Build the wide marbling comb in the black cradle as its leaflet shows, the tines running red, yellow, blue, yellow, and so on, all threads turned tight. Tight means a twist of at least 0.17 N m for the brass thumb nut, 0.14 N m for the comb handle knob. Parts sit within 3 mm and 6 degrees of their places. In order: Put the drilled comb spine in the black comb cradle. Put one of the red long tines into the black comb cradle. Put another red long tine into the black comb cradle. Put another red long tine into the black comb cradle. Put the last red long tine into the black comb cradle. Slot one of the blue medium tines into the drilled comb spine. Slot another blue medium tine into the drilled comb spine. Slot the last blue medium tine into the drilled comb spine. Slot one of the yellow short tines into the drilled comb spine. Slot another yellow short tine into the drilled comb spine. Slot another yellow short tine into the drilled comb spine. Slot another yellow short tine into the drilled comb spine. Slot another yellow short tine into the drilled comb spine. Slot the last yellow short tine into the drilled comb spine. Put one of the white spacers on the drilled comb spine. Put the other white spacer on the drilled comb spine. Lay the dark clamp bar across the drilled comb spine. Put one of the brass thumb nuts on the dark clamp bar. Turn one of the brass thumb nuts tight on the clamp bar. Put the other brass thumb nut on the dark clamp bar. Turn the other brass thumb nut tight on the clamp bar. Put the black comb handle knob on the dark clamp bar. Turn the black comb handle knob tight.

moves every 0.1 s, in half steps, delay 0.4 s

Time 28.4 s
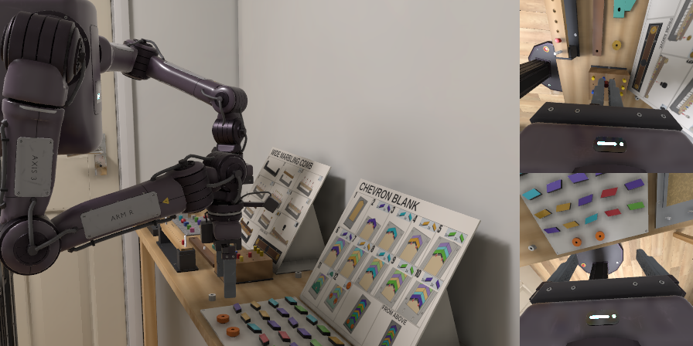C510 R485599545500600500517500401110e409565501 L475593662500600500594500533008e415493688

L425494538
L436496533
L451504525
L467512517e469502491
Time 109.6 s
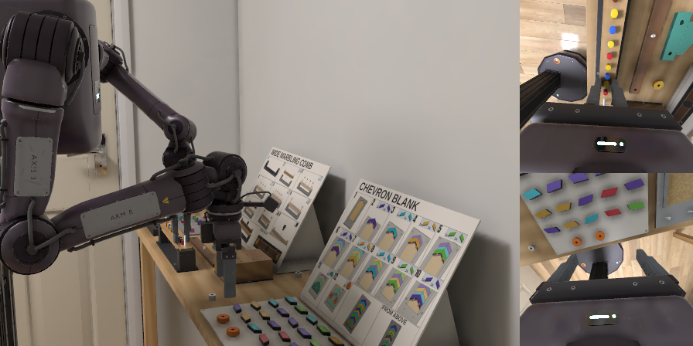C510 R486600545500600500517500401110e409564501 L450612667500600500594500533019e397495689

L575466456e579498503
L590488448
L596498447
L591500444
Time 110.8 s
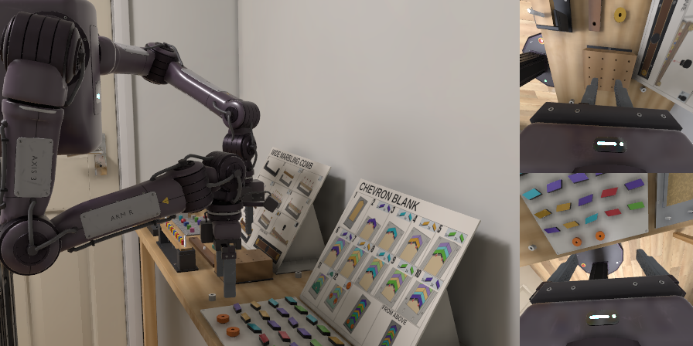C510 R485599545500600500517500401110e409564501 L494602641500600500594501533031e443497675

L564546515
L543542516
L521532511
L505520505
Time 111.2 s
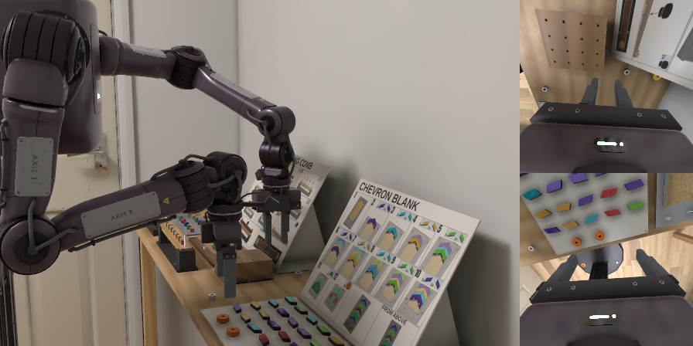C510 R486600545500600500517500401110e409564501 L518609636499600500594501533031e458502660

L498510500
L496504501
L498500499
hold
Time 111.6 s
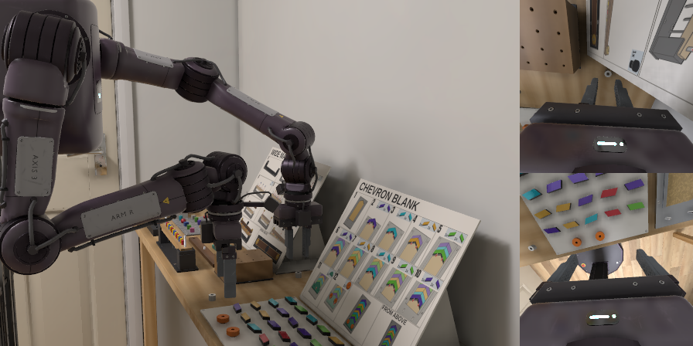C510 R486600545500600500517500401110e408564501 L525616639500600500595500533031e463507652

hold
L498510500
L497522503
L497534503
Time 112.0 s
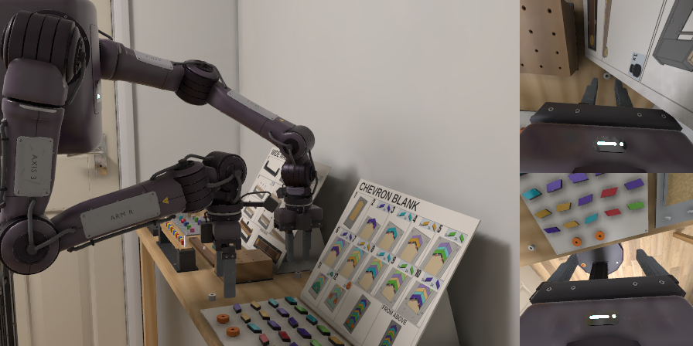C510 R486600545500600500517500401110e408564501 L525617639500600500594500533031e463508652

L496538501
L498530500
L498518499
hold
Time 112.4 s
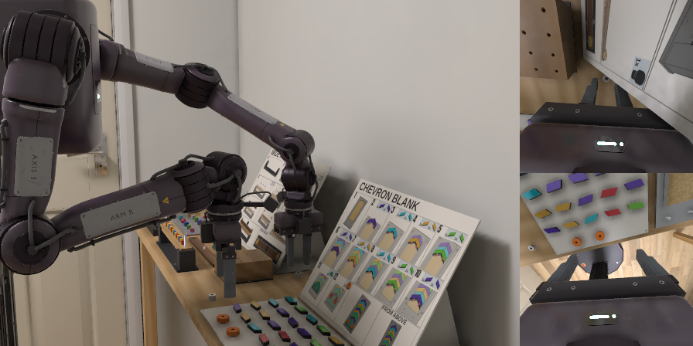C510 R486600545500600500517500401110e409564501 L524622639500600500595500533031e463511649

L498500499
hold
L498498499500500498469
hold
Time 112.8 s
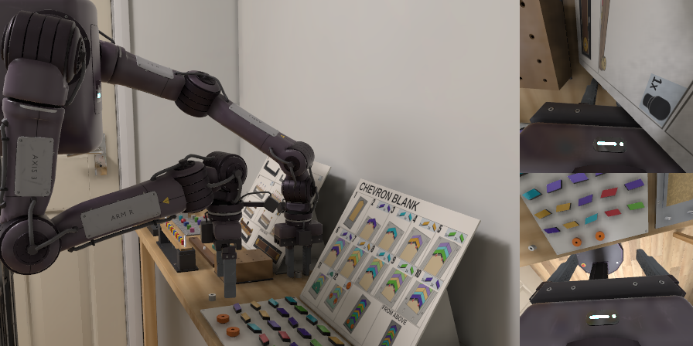C510 R486600545500600500517500401110e409564501 L524627640500600500595500533031e463514646

hold
hold
hold
hold
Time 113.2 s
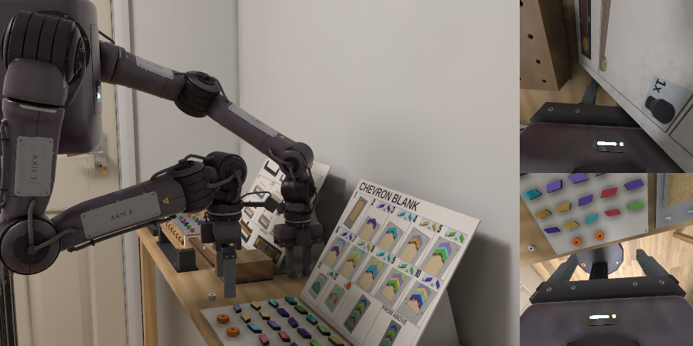C510 R486600545500600500517500401110e409564501 L525627640501600500594500533031e463514647

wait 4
L496496499
hold
hold
hold
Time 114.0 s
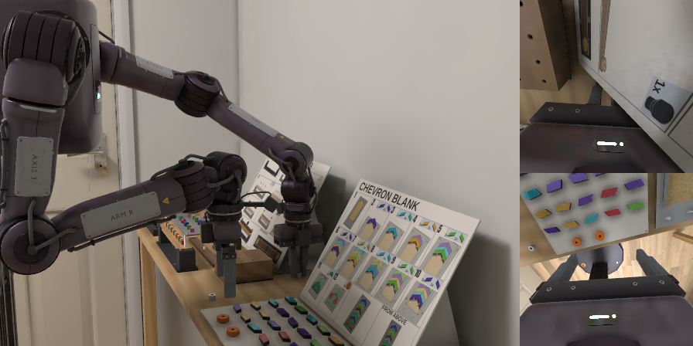C510 R486600545500600500517500401110e409564501 L525627640501600500594500533015e463514647

L498482499
L496460499
L489432497
L475418490500500502500e489444544
L443430486
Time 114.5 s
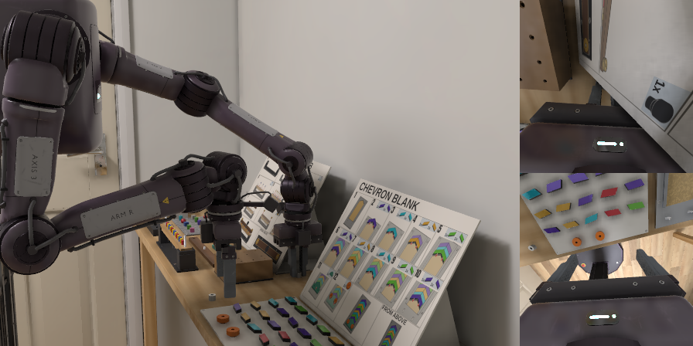C510 R486600545500600500517500401110e409564501 L524626640501600500595499533015e463513648

L412454485
L401468507
L404476535
L413482557
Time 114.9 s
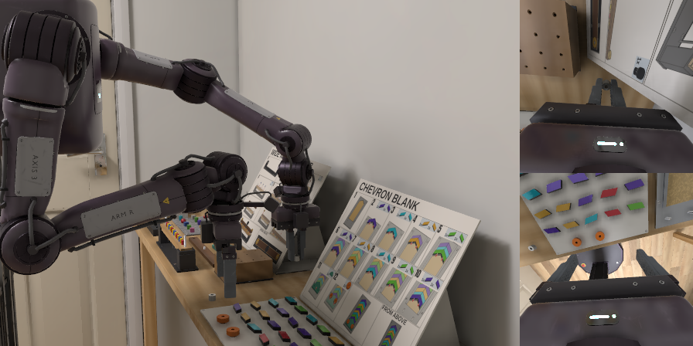C510 R486600545500600500517500401110e408564501 L518611638501600500594499533015e458502660

L421484572
L425484577
L426484575e421480539
L426484575
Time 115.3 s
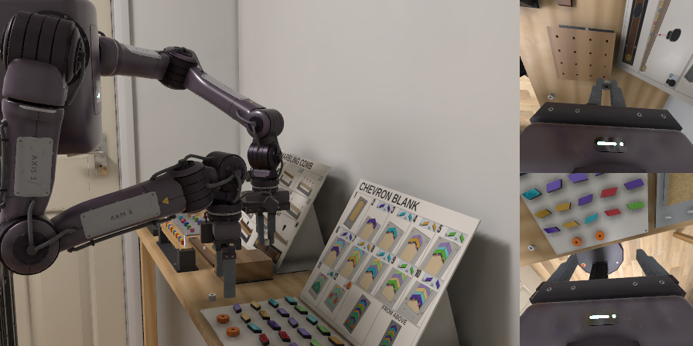C510 R485599545500600500517500401110e409564501 L498605645501600500594499533015e442498676

L424484575
L425484577
L427484576
L426484575
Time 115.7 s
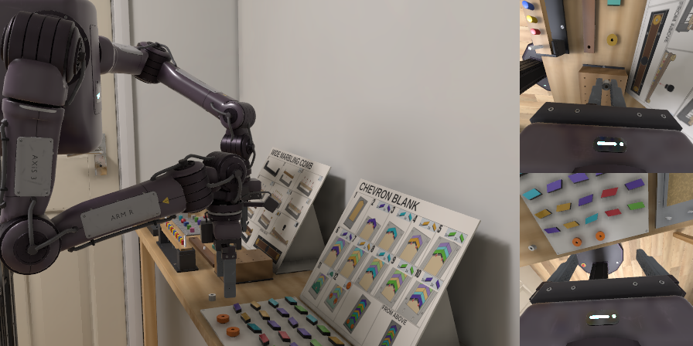C510 R486600545500600500517500401110e409565501 L482602663500600500594500533015e422494686

L426484575
L426484575
L427484576
L427484576
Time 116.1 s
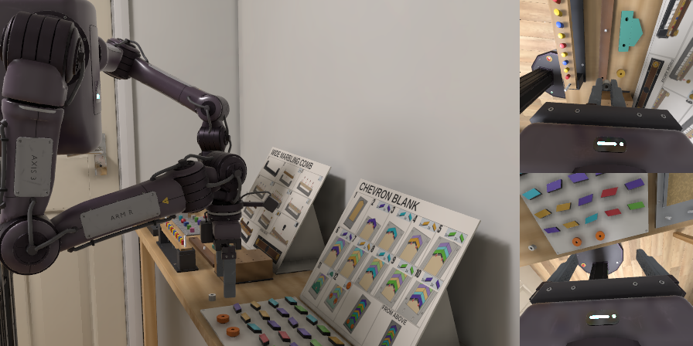C510 R485599545500600500517500401110e409565501 L467599678500600500595500533015e401493689

L426484575
L428484574e450504484
L431486571e460506488
L444500557e475502490
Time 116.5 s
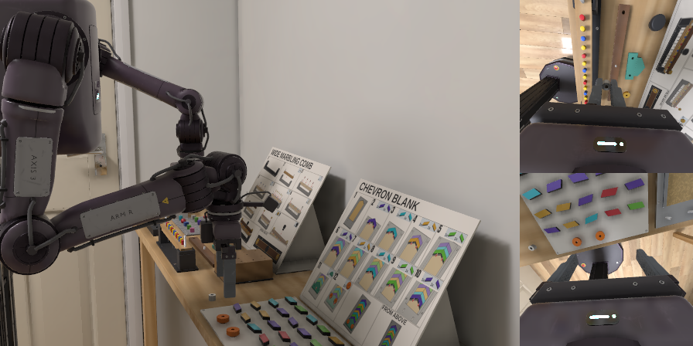C510 R485600545500600500517500401110e409565501 L451595696500600500595500533015e384492687

L458514539
L476518520
L491516506
L500510498
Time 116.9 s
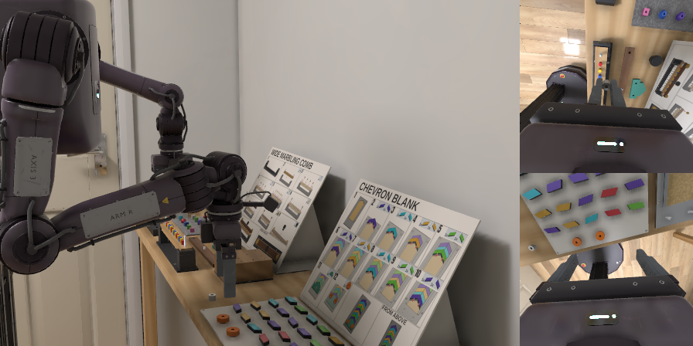C510 R485599545500600500517500401110e409565502 L435593714500600499595500533015e374493685

L499502496
hold
L500498498
hold
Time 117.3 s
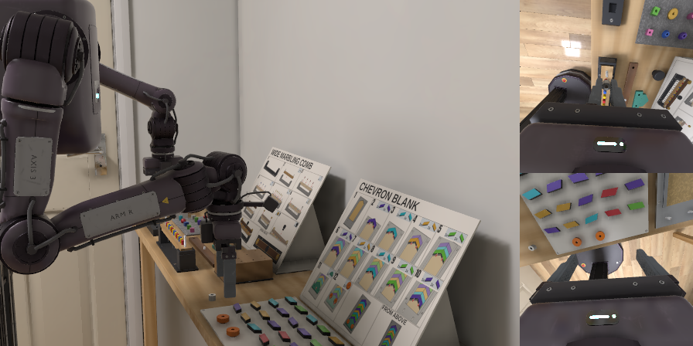C510 R486600545500600500517500401110e409565502 L432597717500600500594500533015e375492685

hold
hold
hold
hold
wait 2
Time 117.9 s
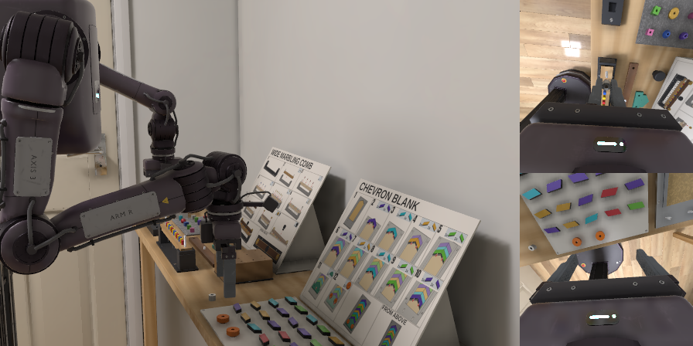C510 R486600545500600500517500401110e409565501 L432597717500600500594500533015e375492685

L500510498
L498522500
L498528500
L498526500
L500520498
L497514497
L497508497
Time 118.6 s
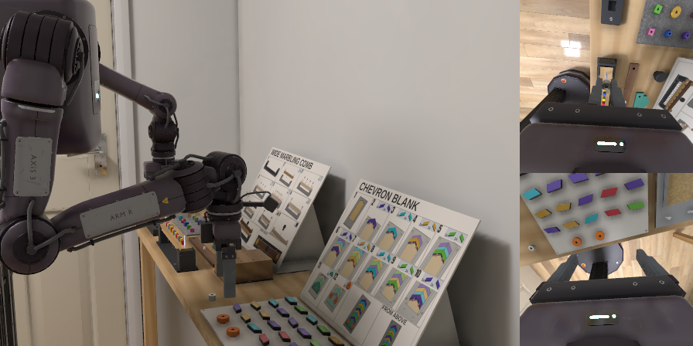C510 R486600545500600500517500401110e409565502 L432602717500600500594500533015e378492686

L498502499
hold
hold
L500512498
